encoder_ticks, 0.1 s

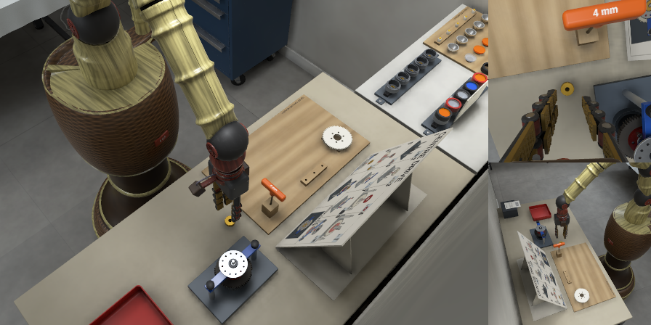R joints 12 16 32 91 -1 40 -86, 579 -121 92, 0 -1 -100, 96 -28 1, 38. Torso joints 243. Base. Camera 908 -507 1039, -34 45 -83, 79 61 1
2189,2226,2417,3085,2041,2507,1072,38,243,0,0,2048

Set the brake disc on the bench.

2207,2227,2396,3063,2048,2549,1290,79,243,0,0,2048
